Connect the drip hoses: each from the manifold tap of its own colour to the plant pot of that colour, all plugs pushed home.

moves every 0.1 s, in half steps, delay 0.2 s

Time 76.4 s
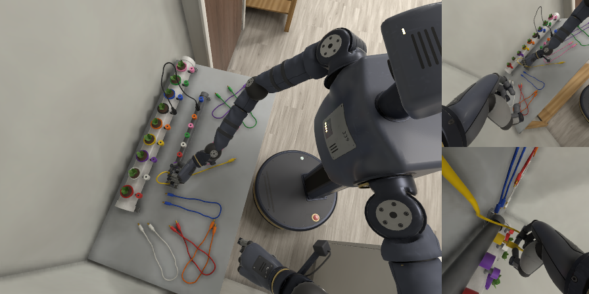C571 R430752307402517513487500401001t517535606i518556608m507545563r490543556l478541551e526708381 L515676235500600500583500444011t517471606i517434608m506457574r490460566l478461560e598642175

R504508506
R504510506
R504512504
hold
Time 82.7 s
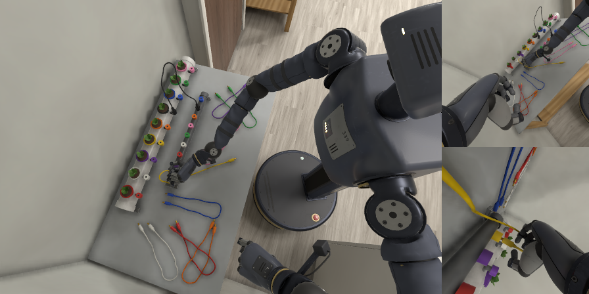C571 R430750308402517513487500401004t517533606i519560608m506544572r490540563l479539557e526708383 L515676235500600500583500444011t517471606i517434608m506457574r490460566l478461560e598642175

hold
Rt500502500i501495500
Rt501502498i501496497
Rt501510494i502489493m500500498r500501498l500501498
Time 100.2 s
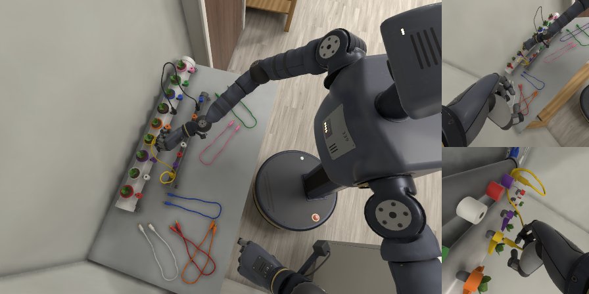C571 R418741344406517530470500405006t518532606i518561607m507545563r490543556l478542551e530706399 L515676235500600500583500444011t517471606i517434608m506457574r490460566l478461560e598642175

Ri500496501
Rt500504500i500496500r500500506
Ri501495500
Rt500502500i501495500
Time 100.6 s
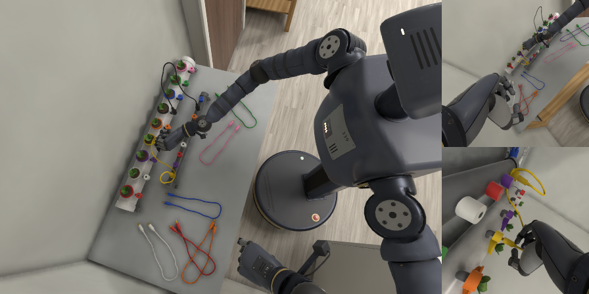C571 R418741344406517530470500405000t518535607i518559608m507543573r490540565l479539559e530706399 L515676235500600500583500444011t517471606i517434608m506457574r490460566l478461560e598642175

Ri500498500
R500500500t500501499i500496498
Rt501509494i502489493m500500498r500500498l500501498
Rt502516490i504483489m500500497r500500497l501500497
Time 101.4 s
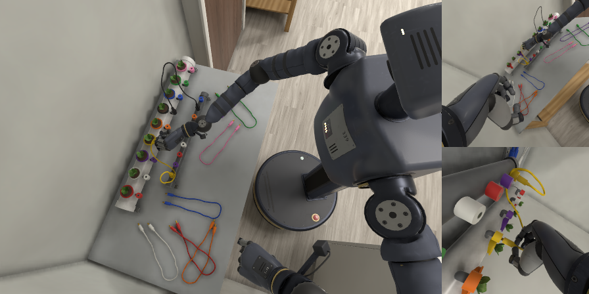C571 R418741343406517530470500405000t518538605i519553607m507543571r490540563l479539556e530706399 L515676235500600500583500444011t517471606i517434608m506457574r490460566l478461560e598642175

R502516504m500500497r500500497l500500498
Rm500500497l500500498
hold
Rm500500497r500501498l500501498
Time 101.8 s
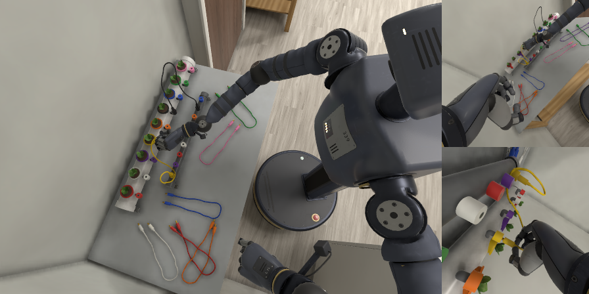C571 R417741344406517530470499405000t518538605i519554607m507543567r490540560l479540554e530706398 L516676235500600500583500444011t517471606i517434608m506457574r490460566l478461560e598642175

hold
hold
R502520504m500501499r499501499l500501499
R502526506
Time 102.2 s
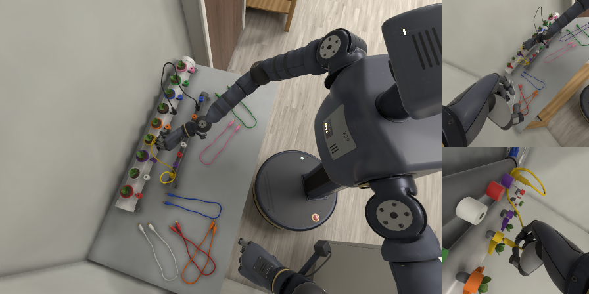C571 R417741344406517530470499405000t517538605i519554607m507543564r490541558l479541552e530706398 L516676235500600500583500444011t517471606i517434608m506457574r490460566l478461560e598642175

R506530508
R508534508m500501499r500501499
R504534508
R500536508
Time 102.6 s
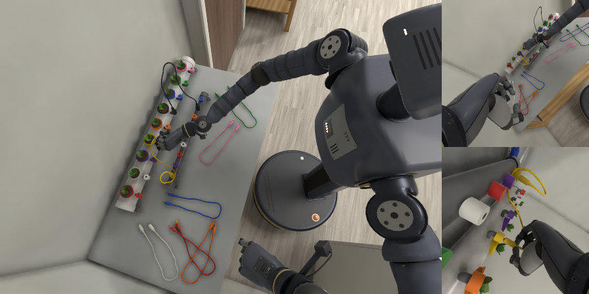C571 R417742344406516529470499405000t516538605i519554608m507544563r490542557l478541551e531707397 L516676235500600500583500444011t517471606i517434608m506457574r490460566l478461560e598642175

hold
R504530508
hold
hold
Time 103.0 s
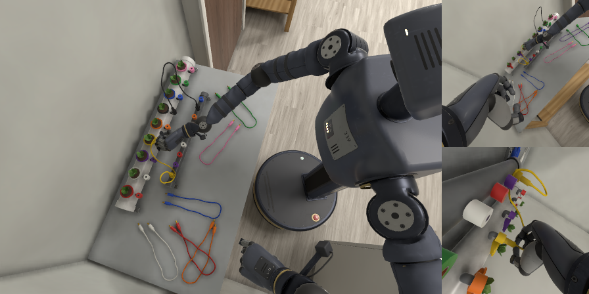C571 R417743344406516529470498405000t516538605i519554608m507545562r490542556l478541551e530707396 L516676235500600500583500444011t517471606i517434608m506457574r490460566l478461560e598642175

R504514504e498496508
R502502500t504517490r500501500
R500500502t503512493i503488491m500499503r500500501l500499501
R500500502t502502498i501499497m500498507r500499503l501499503
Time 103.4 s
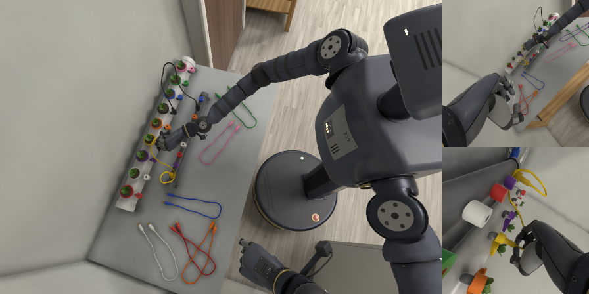C571 R417743344406517529470499405000t516538605i519554608m507545562r490542556l478541551e530706397 L516676235500600500583500444011t517471606i517434608m506457574r490460566l478461560e598642175

R502500502t501494501i499507500m499500508r500498508l501498507
Rt501493502i499508501m499500509r500499505l500499505
Rt501493502i499507501
Rt500497501i499503500r500500502l500500502
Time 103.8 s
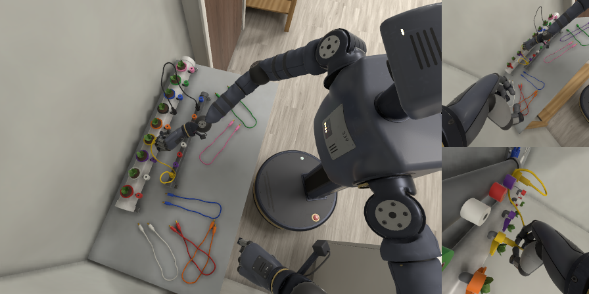C571 R417743344406518530470500405000t517536605i519558607m506544570r490541562l479539556e530706398 L515676235500600500583500444011t517471606i517434608m506457574r490460566l478461560e598642175

Rl501499502
R504498498t500501500i500499500r500500502l501500502
R520490493r500500502
R540480489500500498500l500500501
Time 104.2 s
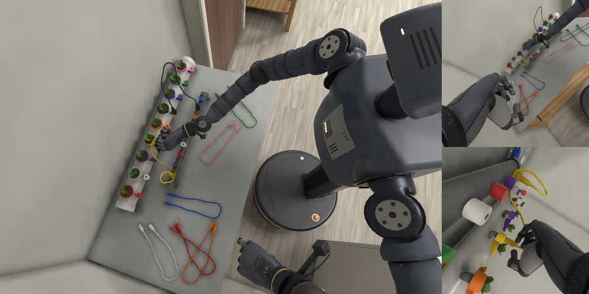C571 R417743344406517530470500405007t518531607i518563608m506544574r490541564l479539558e530706398 L515676235500600500583500444011t517471606i517434608m506457574r490460566l478461560e598642175

R550466486498500490500
R553456484493498482500t500499500i500501500
R560458494491498474500t500496500i500503500
R572472509491498468500
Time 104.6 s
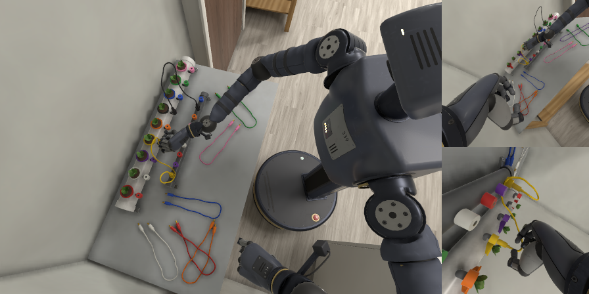C571 R426737341407522529470500405006t518532607i518563608m506544574r490541566l479539560e531702407 L515676235500600500583500444011t517471606i517434608m506457574r490460566l478461560e598642175

R579484523491498464500
R581494531489500464500
R581498535489500464500
R579502537489498464500e520442559
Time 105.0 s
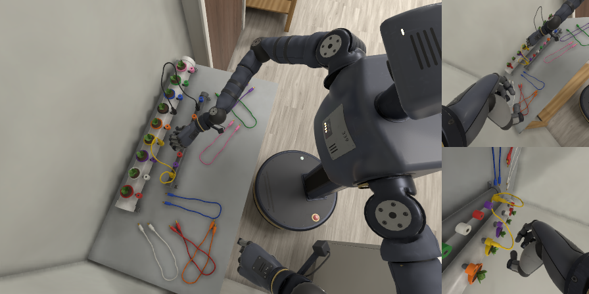C571 R442733343414545525472500404011t518528607i518565608m506544574r490541566l479539560e532690421 L515676235500600500583500444011t517471606i517434608m506457574r490460566l478461560e598642175

R579502537491498464500e522440555
R579504537491500464500e528444551
R577504537489500466500e530446545
R577506537489500466500
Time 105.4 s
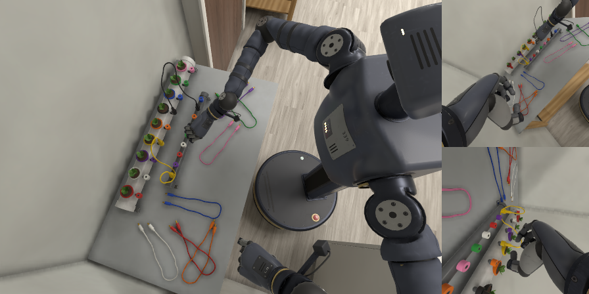C571 R460734351428567520473501404011t518528607i518566608m506544574r490541566l479539560e538679433 L515676235500600500583500444011t517471606i517434608m506457574r490460566l478461560e598642175

R577506537491498464500
R577506537491498464500
R577508537491500464500
R577508537489500464500
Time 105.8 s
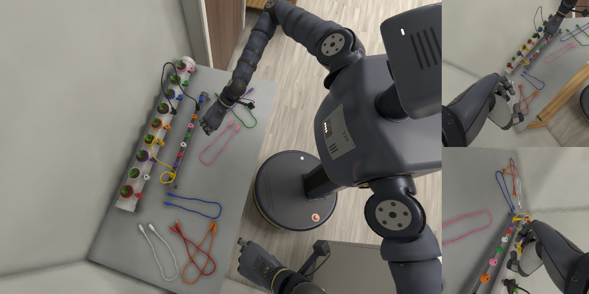C571 R477736358447584514474500403011t518528607i518566608m506544574r490541566l479539560e545667442 L515676235500600500583500444011t517471606i517434608m506457574r490460566l478461560e598642175

R577508537489498464500
R577508537491498464500
R577510537491500464500
R577510537491500464500
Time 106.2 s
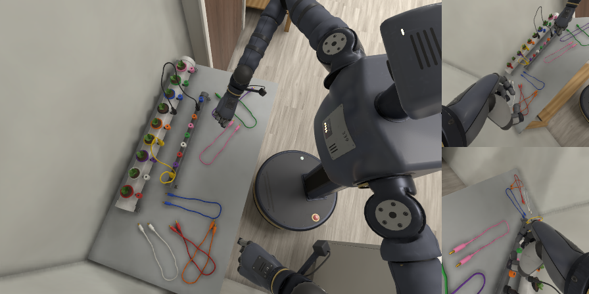C571 R495738366470595507475500403011t518528607i518566608m506544574r490541566l479539560e554658447 L515676235500600500583500444011t517471606i517434608m506457574r490460566l478461560e598642175

R571510533493498468500
R561508528495498474500
R545506520495500482500
R531504515498500490500
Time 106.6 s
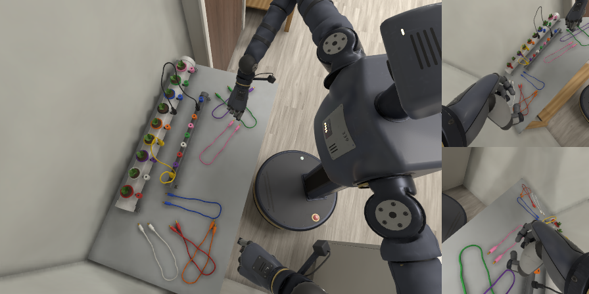C571 R512740373493600502476500403011t518528607i518566608m506544574r490541566l479539560e562652450 L515676235500600500583500444011t517471606i517434608m506457574r490460566l478461560e598642175

R516502509
R508502504500500498500
hold
hold
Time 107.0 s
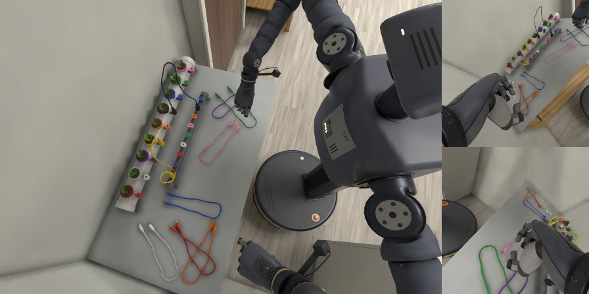C571 R518741376499600500476500403011t518528607i518566608m506544574r490541566l479539560e565650451 L515676235500600500583500444011t517471606i517434608m506457574r490460566l478461560e598642175

hold
B500500496
B500500486
B500500471
R500500502 B500500456
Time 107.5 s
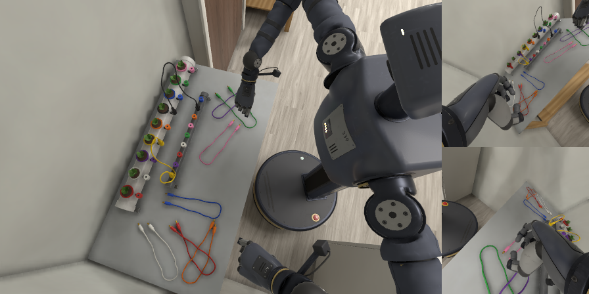C571 R518741377500600500475500403011t518528607i518566608m506544574r490541566l479539560e567650451 L515676235500600500583500444011t517471606i517434608m506457574r490460566l478461560e596642175

L498500504 B500500444
R502500502 B500500436
R502500502 B500500430
B500500426
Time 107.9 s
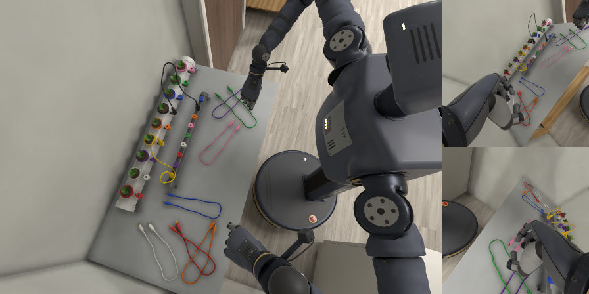C571 R528741388500600500462500407011t518528607i518566608m506544574r490541566l479539560e588650455 L504676248500600500574500433011t517471606i517434608m506457574r490460566l478461560e574642178

B500500425
L500500502 B500500428
B500500434
B500500442
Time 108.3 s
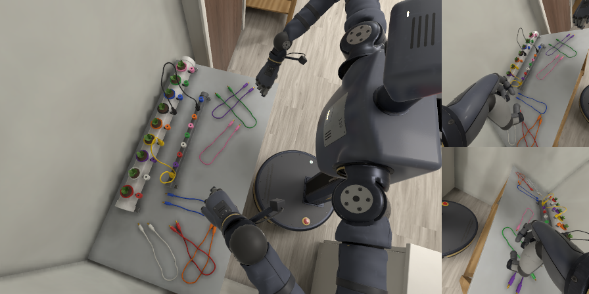C571 R545741402500600500443500418011t518528607i518566608m506544574r490541566l479539560e619650455 L492676271500600500558500419011t517471606i517434608m506457574r490460566l478461560e545643187

B500500453
L502500496 B500500466
B500500481
R498500498
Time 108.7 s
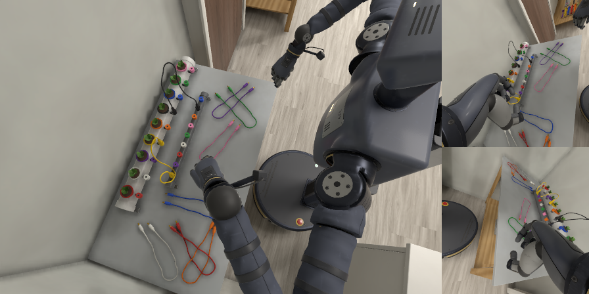C571 R560741411500600500431500428011t518528607i518566608m506544574r490541566l479539560e639650451 L486676290500600500544500410011t517471606i517434608m506457574r490460566l478461560e527643197

L500500496
hold
hold
hold
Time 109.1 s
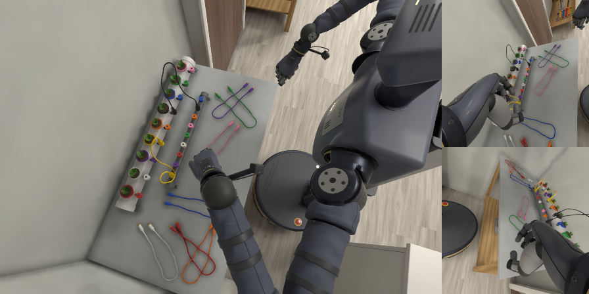C571 R562741411500600500429500430011t518528607i518566608m506544574r490541566l479539560e640650450 L486676292500600500542500409011t517471606i517434608m506457574r490460566l478461560e526642197

L488512496500492500500
L476524491500482500500
L465532485500472500500
L461536485500464500500
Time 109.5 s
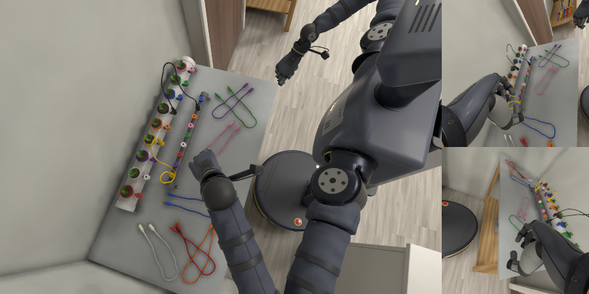C571 R562741411500600500429500430011t518528607i518566608m506544574r490541566l479539560e640650450 L484678291500600500546500411011t517471606i517434608m506457574r490460566l478461560e527642197

L459538486500462500500
L459538486500462500500
L459538486500462502500
L459538486500460502500
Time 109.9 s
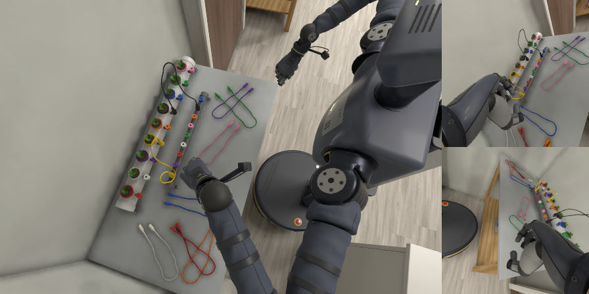C571 R562741411500600500429500429011t518528607i518566608m506544574r490541566l479539560e640650450 L476685288500600500567500426011t517471606i517434608m506457574r490460566l478461560e526642197

L459538486500460500500
L459538486500462500500
L461538485498462500500
L461538485498462500500
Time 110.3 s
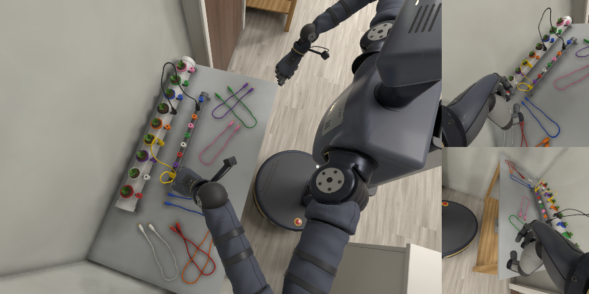C571 R562741411500600500429500429011t518528607i518566608m506544574r490541566l479539560e640650450 L467694285500600501585500448011t517471606i517434608m506457574r490460566l478461560e523646199

L459538486500462502500
L459538486500462502500t500505500i500496500
L461536485500462500500t499513501i499488500
L461538485500460500500t497517509i498480512
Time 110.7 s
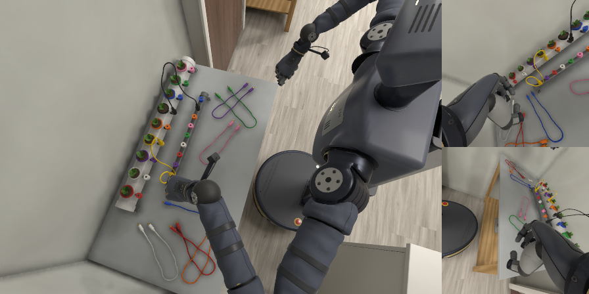C571 R562741411500600500429500430011t518528607i518566608m506544574r490541566l479539560e640650450 L459702282500600500597500474011t517472606i517434608m506457574r490460566l478461560e518653202

L459538486498460500500t498518516i498481518
L459538486498462500500t499515515i499489514
L459538486500462500500t502509508i500495505
L461538485500462502500t501503503i500498501
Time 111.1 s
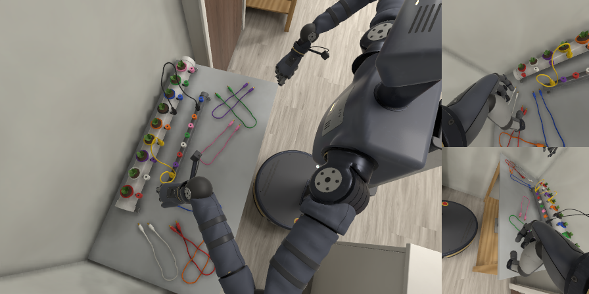C571 R562741411500600500429500430011t518528607i518566608m506544574r490541566l479539560e640650450 L450710278500600500600500503042t515491619i515411623m506457574r490460566l478461560e512661208

L461538485498462502500t501502501
L459538486498462500500e475534535
L460538488500462500500t499501500e475530537
L460538488500462500500e477530537
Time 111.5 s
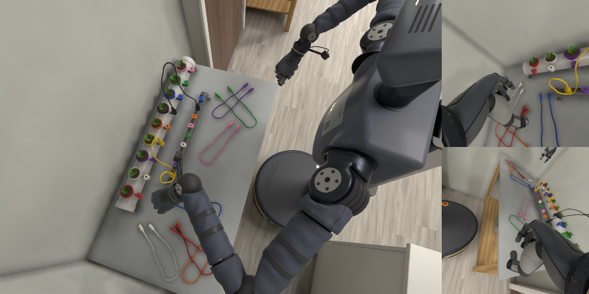C571 R562741411500600500429500430011t518528607i518566608m506544574r490541566l479539560e640650450 L442718275500600500595500531050t516498625i515408625m506457574r490460566l478461560e507669214

L465542487500462500500
L472546489500462500500
L476550493498462502500
L482552495498462502500
